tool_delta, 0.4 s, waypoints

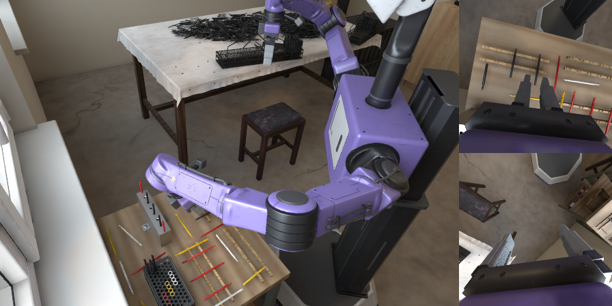R 161 453 1065, 0 100 0, -16 0 -99, 94. L -64 725 588, 32 91 24, 58 1 -82, 22. Camera 789, 3 65 76, 100 -4 0

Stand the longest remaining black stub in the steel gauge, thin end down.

R501500500 L502500505499504499500
